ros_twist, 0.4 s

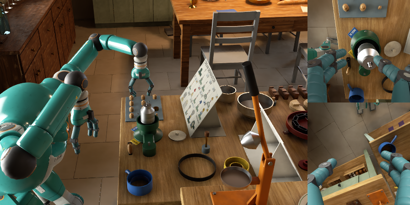R 357 -203 1114, 0 1 -100, 17 99 1, 86, tips 0 -53 145, 12 51 147, -12 51 147. L 409 403 976, -2 -1 -100, 98 20 -2, 53, tips 0 38 146, 12 -32 147, -12 -32 147. Base. Camera 808 -1148 1871, -18 84 -51, 98 20 -2

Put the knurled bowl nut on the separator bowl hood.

right_twist: {linear: {x: 0.000, y: 0.000, z: 0.000}, angular: {x: 0.00, y: 0.00, z: 0.00}}
right_gripper: {position: 0.087}
right_thumb: {thumb_x: 0.000, thumb_y: 0.000, thumb_z: 0.000}
right_index: {index_x: 0.000, index_y: 0.000, index_z: 0.000}
right_middle: {middle_x: 0.000, middle_y: 0.000, middle_z: 0.000}
left_twist: {linear: {x: 0.017, y: 0.110, z: -0.091}, angular: {x: 0.00, y: 0.03, z: 1.48}}
left_gripper: {position: 0.035}
left_thumb: {thumb_x: 0.000, thumb_y: -0.025, thumb_z: -0.007}
left_index: {index_x: 0.000, index_y: 0.024, index_z: -0.004}
left_middle: {middle_x: 0.000, middle_y: 0.021, middle_z: -0.004}
cmd_vel: {linear: {x: 0.000, y: 0.000}, angular: {z: 0.000}}
